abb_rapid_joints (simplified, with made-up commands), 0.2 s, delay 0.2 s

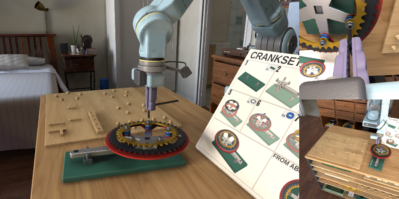R joints -17 43 -4 95 -9 48 -9, 596 136 954, 1 -1 -100, 13 -99 1, 4. Torso joints 580. Base. Camera 822 714 1156, -34 -89 -29, -93 35 1
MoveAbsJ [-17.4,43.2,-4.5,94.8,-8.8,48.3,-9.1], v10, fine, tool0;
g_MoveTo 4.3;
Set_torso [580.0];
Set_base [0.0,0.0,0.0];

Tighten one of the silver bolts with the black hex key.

MoveAbsJ [-8.3,43.2,8.4,95.1,-21.3,48.3,-46.2], v300, fine, tool0;
g_MoveTo 0.0;
